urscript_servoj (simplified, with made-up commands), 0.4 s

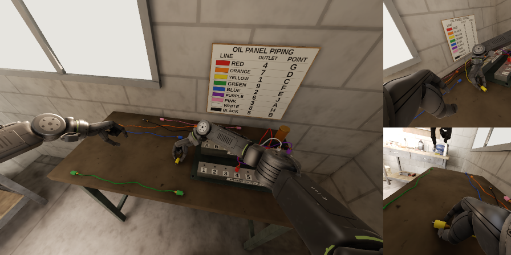R joints 63 11 -75 55 106 -60 -28, 530 64 17, -45 21 -87, 42 91 0, 9, tips 13 25 104, 13 56 105, 5 36 62, -8 34 55, -18 33 50. L joints 98 79 -107 105 130 -35 -22, 504 273 177, -1 -47 -88, -86 46 -23, 17, tips 13 -19 105, 13 -60 105, 5 -36 62, -8 -34 55, -18 -33 50. Torso joints 745. Base. Head 0 42. Camera 138 2 572, 74 0 -67, 0 -100 0
right: servoj([1.0950, 0.1851, -1.3103, 0.9513, 1.8517, -1.0495, -0.4816])
right: rq_move(227)
right: set_thumb([0.013, 0.025, 0.104])
right: set_index([0.013, 0.056, 0.105])
right: set_middle([0.005, 0.036, 0.062])
right: set_ring([-0.008, 0.034, 0.055])
right: set_little([-0.018, 0.033, 0.050])
left: servoj([1.7033, 1.3816, -1.8734, 1.8311, 2.2627, -0.6022, -0.3784])
left: rq_move(202)
left: set_thumb([0.013, -0.019, 0.105])
left: set_index([0.013, -0.060, 0.105])
left: set_middle([0.005, -0.036, 0.062])
left: set_ring([-0.008, -0.034, 0.055])
left: set_little([-0.018, -0.033, 0.050])
set_torso([0.745])
set_base([0.000, 0.000, 0.0000])
set_head([0.0009, 0.7331])

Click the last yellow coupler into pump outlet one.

right: servoj([1.0918, 0.1865, -1.3115, 0.9567, 1.8487, -1.0447, -0.4784])
right: rq_move(213)
right: set_thumb([0.012, 0.021, 0.105])
right: set_index([0.012, 0.058, 0.106])
right: set_ring([-0.008, 0.034, 0.056])
left: set_thumb([0.012, -0.019, 0.105])
left: set_index([0.012, -0.060, 0.105])
left: set_middle([0.005, -0.037, 0.061])
set_base([0.000, 0.000, -0.0002])
